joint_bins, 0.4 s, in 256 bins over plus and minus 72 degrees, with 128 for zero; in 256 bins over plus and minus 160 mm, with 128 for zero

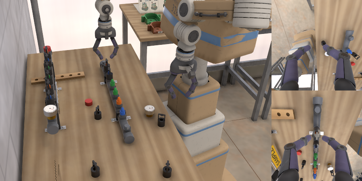R joints 108 25 -117 109 -67 9 7, 367 -205 125, 0 0 -100, -97 25 0, 30, tips 0 -24 146, 0 23 146. L joints 121 43 -115 136 -72 12 -13, 290 272 180, 1 0 -100, 97 -24 1, 35, tips 0 26 146, 0 -26 147. Torso joints 569. Base. Camera 887 1036 840, -40 -73 -56, -88 47 1

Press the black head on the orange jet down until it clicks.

128 128 128 128 128 128 128 37 128 131 128 128 125 128 128 128 128 128 128 128 128 71 128 128 128 128 128 128 128 128 128 128
